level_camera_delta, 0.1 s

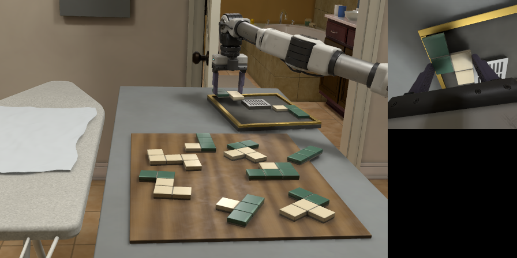R 133 439 1735, 0 100 0, 97 0 25, 78. Base. Camera 495, 1 32 95, 100 -4 0

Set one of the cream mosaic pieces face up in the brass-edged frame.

R501504499500500500488 B500500500
